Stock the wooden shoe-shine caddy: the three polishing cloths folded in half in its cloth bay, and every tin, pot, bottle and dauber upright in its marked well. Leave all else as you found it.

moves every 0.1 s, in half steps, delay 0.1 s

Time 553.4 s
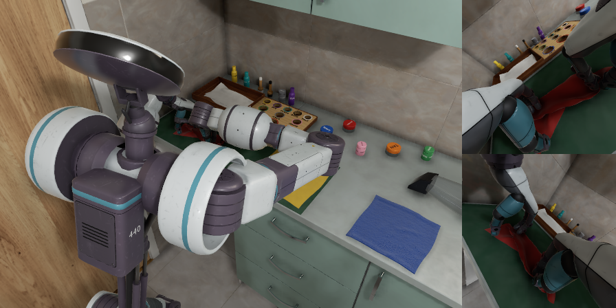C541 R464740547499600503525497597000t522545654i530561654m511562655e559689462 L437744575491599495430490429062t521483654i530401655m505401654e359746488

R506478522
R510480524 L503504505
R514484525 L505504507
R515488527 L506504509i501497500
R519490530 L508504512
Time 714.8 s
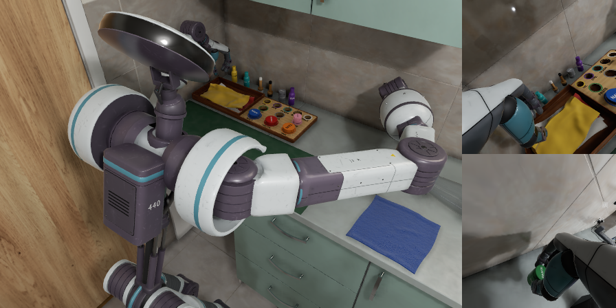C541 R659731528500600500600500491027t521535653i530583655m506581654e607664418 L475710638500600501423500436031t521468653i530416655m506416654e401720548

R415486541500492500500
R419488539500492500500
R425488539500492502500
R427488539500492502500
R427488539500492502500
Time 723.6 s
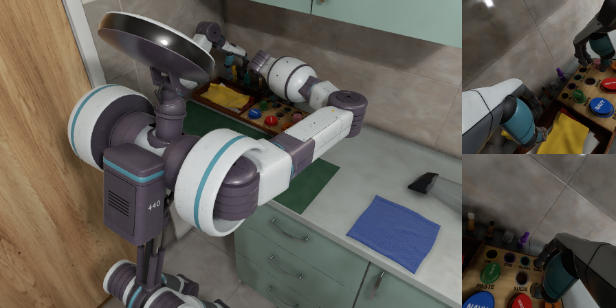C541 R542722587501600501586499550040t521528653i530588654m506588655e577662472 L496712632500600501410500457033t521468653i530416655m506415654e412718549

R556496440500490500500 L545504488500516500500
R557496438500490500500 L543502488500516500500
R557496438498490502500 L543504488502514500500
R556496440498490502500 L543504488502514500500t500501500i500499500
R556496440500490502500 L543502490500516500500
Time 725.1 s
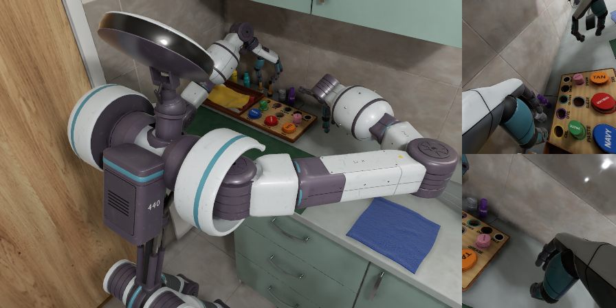C541 R589720535500600500567500574040t521528653i530588654m506588655e610658403 L533715622500600505400500501035t521470653i530415655m506414654e437707551

R556504440500490500500 L544506494502516500500
R556504440500490502500 L542506496502516500500
R556504442500490502500 L542506496502516498500
R556504443500490500500e498488426 L544504494502518498500
R554504443500490500500 L545506497502520500500
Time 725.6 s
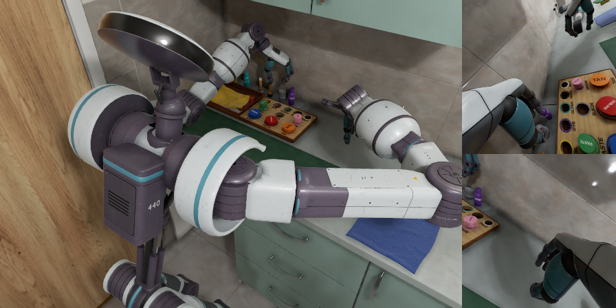C541 R603721520500600500561500579040t521528653i530588654m506588655e611657386 L543716621501600507401500514035t521470653i530415655m506414654e445702551

R551502449500492500500 L547504499502520500500
R544506453500492502500 L545508498500520498500
R540504461500494500500 L538508501500516498500
R533502466500496500500 L530508504502512498500
R525502474500496500500 L520508504502508500500
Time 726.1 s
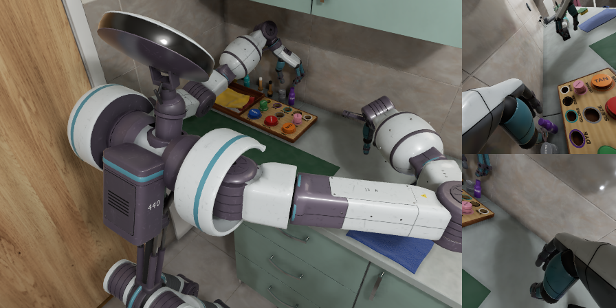C541 R617722506500600500554500584040t521528653i530588654m506588655e609655368 L556718620503600507406500533035t521470653i530415655m506414654e457690551

R518502481500496500500 L513508505502506500500
R510502488 L507510505
L503512505
R502500500
L502502502
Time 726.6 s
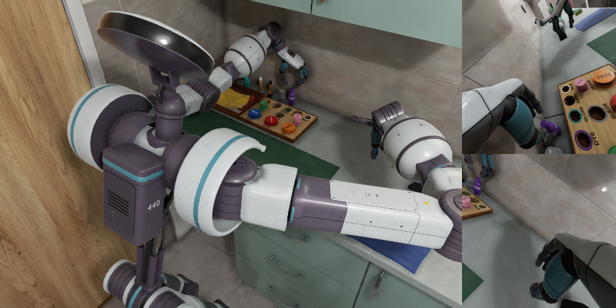C541 R620723502500600500552500585040t521528653i530588654m506588655e608655364 L559721621503600508407500536035t521470653i530415655m506414654e460687551

hold
hold
hold
hold
L502506502t500502500i500498500m500498500
L503514505
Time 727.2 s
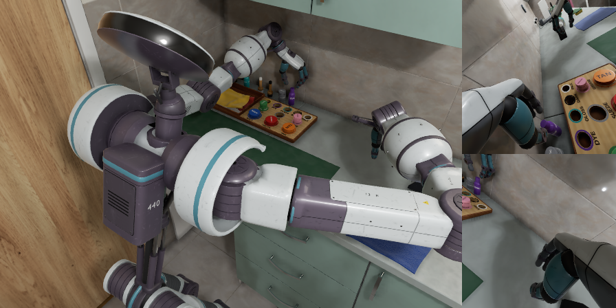C541 R620722502500600500552500585040t521528653i530588654m506588655e608655365 L559721622503600508407500536035t521470653i530415655m506414654e460687551

L503520505i500498500m500498500
L504524503
L502526500
L500528500
L500528500
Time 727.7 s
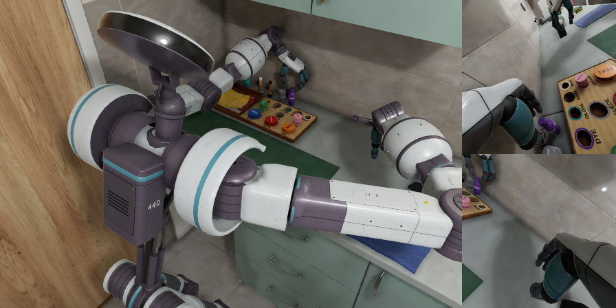C541 R620722502500600500552500585040t521528653i530588654m506588655e608655365 L559727622503600508407500536039t521471653i530412655m506412654e461688550

L500528500
L500528500
L500526500
L500522500
L500516500
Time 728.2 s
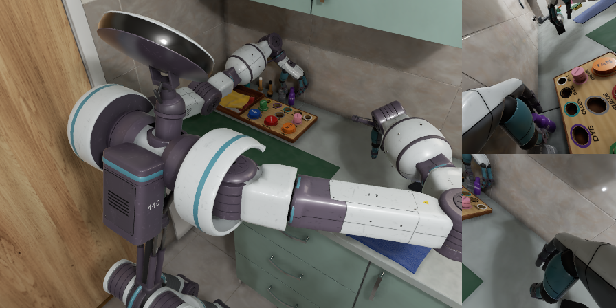C541 R620722502500600500552500585040t521528653i530588654m506588655e608655365 L559735622503600508407500536039t521471653i530412655m506412654e461690549

L500510500
hold
hold
hold
Lt500497500i500505500m500503500
Lt500495500i500506500m500505500
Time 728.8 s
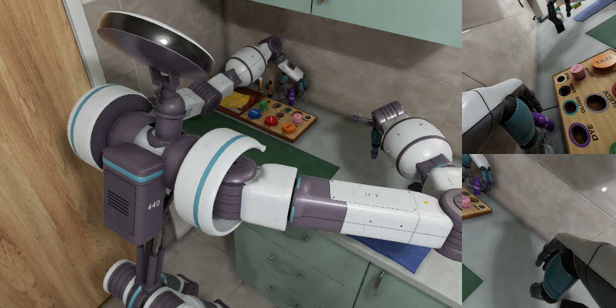C541 R620722502500600500552500585040t521528653i530588654m506588655e608655365 L560736622503600508407500536038t521471653i530413655m506413654e461690549

Li500506500
Lt500496500i500506500m500505500
Lt500497500i500506500m500505500
Lt500497500i500504499m500505500
Lt500502500i500501499m500505500
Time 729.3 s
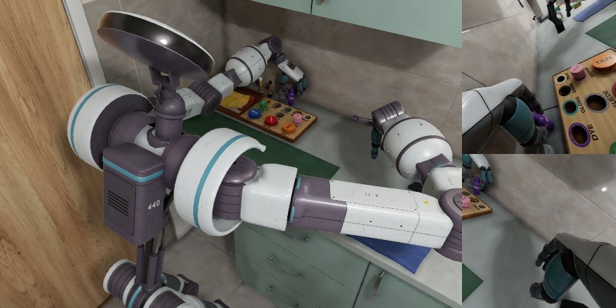C541 R620722502500600500552500585040t521528653i530588654m506588655e608655365 L560736622503600508407500536026t521467653i530421655m506420654e461690549

Lm500505500
Lm500505500
Lm500505500
Lm500505500
Lm500505500
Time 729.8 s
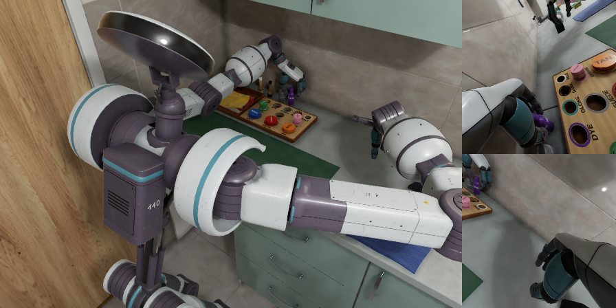C541 R620722502500600500552500585040t521528653i530588654m506588655e608655365 L559736622503600508407500536024t521469653i530421654m506428655e461690549

Lt501495499i500501499m500500499
Lt500494499i500502500
Lt500493499m500500499
Li500502500m500502499
Li500504499m501503499
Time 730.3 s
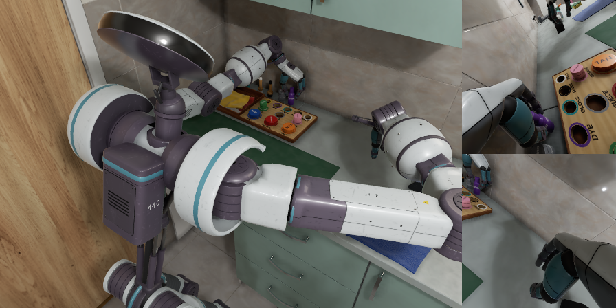C541 R620722502500600500552500585040t521528653i530588654m506588655e608655365 L559736622503600508407500536022t521466653i530421655m505427655e461690549

Lt500495499
hold
Lm500503499
hold
L500498500
L500496500
L500492500
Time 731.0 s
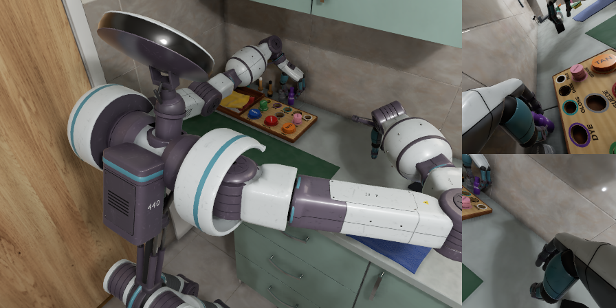C541 R620722502500600500552500585040t521528653i530588654m506588655e608655365 L559736622503600508407500536022t521467653i530422654m506427655e461690549

L500490500
L498488498
L496490497
L496492497
hold
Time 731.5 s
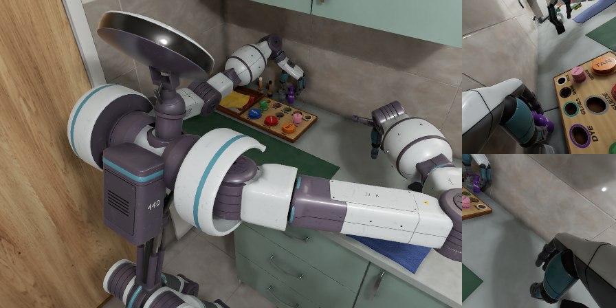C541 R620722502500600500552500585040t521528653i530588654m506588655e608655365 L559734622503600508407500536022t521467653i530422654m506427655e460691549

L500498498
L500500498498500500500
hold
hold
L500490500
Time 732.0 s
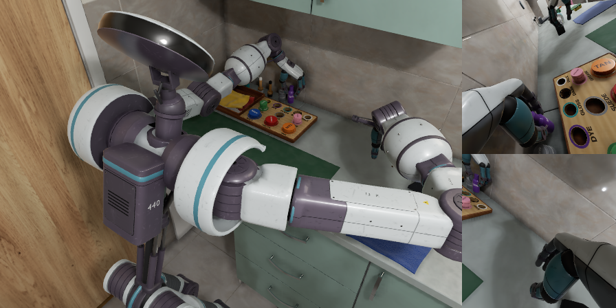C541 R620722502500600500552500585040t521528653i530588654m506588655e608655365 L559733622503600508407500536022t521467653i530422654m506427655e460691549

L498480500
L494476497500498500500
L487480491500496500500
L476486485498492500500
L465490481498490500500
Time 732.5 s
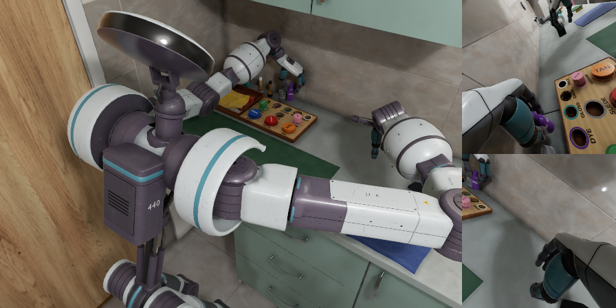C541 R620723502500600500552500585040t521528653i530588654m506588655e608655365 L557728620503600508406500534022t521467653i530422654m506427655e456695549

L457496480496488501500i500504499
L459500480496488501500t500494499i500505499
L459502480496488501500t500493499
L461504480496488499500t500492499m500503499
L468504486496490499500
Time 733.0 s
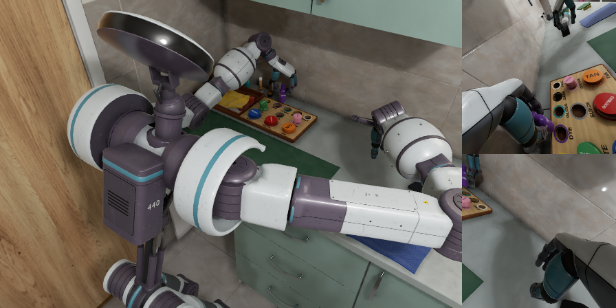C541 R620722502500600500552500585040t521528653i530588654m506588655e608655365 L546728615502600506403501523022t521467653i530422655m506428655e444709547

L478506490
L489508494498498502500
L498512500t500495499i499504499m500502499
L502512500
L500508500
